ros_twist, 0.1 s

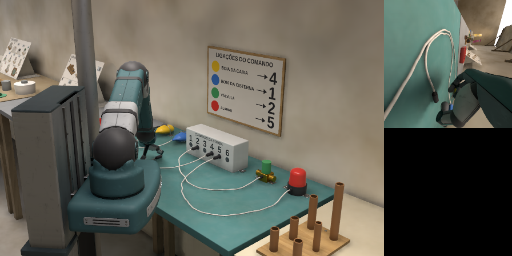R 28 736 35, 49 56 -66, -76 66 0, 16, tips 17 25 106, 17 69 108, 6 43 74. Base. Camera 362 -1033 757, -10 94 -32, 99 10 0

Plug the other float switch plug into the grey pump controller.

twist: {linear: {x: 0.004, y: 0.002, z: -0.017}, angular: {x: 0.04, y: 0.05, z: -0.04}}
gripper: {position: 0.017}
thumb: {thumb_x: 0.000, thumb_y: 0.000, thumb_z: 0.000}
index: {index_x: 0.000, index_y: 0.000, index_z: 0.000}
middle: {middle_x: 0.000, middle_y: 0.000, middle_z: 0.000}
cmd_vel: {linear: {x: 0.000, y: 0.000}, angular: {z: 0.00}}
